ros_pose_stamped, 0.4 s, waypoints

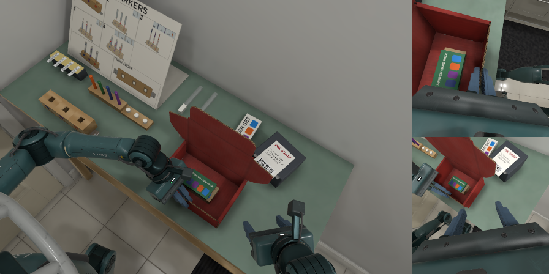R 383 -317 200, 47 33 -82, 56 -83 -1, 66. L 394 -119 56, -10 -57 -82, -98 20 -1, 7. Base. Camera 181 -221 869, 46 15 -88, 41 -91 6
right_pose: {position: {x: 0.3825, y: -0.3169, z: 0.2002}, orientation: {x: -0.911, y: -0.281, z: -0.287, w: 0.092}}
right_gripper: {position: 0.0664}
left_pose: {position: {x: 0.3945, y: -0.1194, z: 0.0557}, orientation: {x: 0.604, y: -0.738, z: 0.196, w: 0.230}}
left_gripper: {position: 0.0068}
base: {forward: 0.0000, left: 0.0000, turn_left: 0.000}

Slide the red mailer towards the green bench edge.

right_pose: {position: {x: 0.3825, y: -0.3168, z: 0.2002}, orientation: {x: -0.911, y: -0.281, z: -0.287, w: 0.092}}
left_pose: {position: {x: 0.3940, y: -0.1154, z: 0.0562}, orientation: {x: 0.604, y: -0.738, z: 0.196, w: 0.230}}
left_gripper: {position: 0.0000}
